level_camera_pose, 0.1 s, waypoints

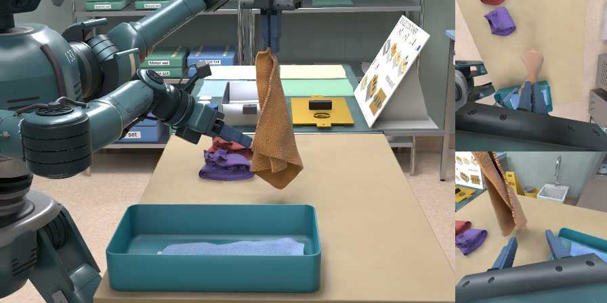R 6 389 1248, 75 54 37, 50 -10 -86, 58. L 80 235 1353, 0 100 0, 88 0 -47, 4. Base. Camera 576, -1 32 95, 100 3 0
R501597562575554537550490414058 L520559588500600500588500453004 B500500500

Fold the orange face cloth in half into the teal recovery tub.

R502597564577553537549490413058 L520559588500600500590500457006
